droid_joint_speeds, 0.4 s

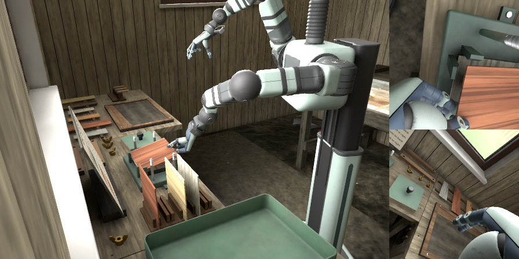R joints 157 -15 -62 117 -60 -17 -10, 437 -353 361, 0 0 -100, 100 0 0, 81, tips 13 -11 103, 20 89 104, 5 90 105, -9 34 56. L joints 93 15 63 92 43 35 155, 598 29 86, 97 -15 -20, 21 6 97, 0, tips 12 -35 104, 17 -45 106, 6 -44 105, -9 -36 47. Torso joints 748. Base. Camera 569 1078 611, -6 -92 -40, -100 8 -3

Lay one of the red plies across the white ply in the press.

[0.00, 0.00, 0.00, 0.00, 0.00, 0.00, 0.00, 0.00, 0.000, 0.000, 0.000, 0.000, 0.000, 0.000, 0.000, 0.000, 0.000, 0.000, 0.000, 0.000, -0.02, -0.04, 0.03, -0.17, 0.08, -0.30, -0.05, 1.00, -0.006, 0.050, 0.024, 0.005, -0.030, 0.012, 0.003, -0.030, 0.015, 0.000, 0.000, 0.000, 0.000, 0.000, 0.000, 0.000]
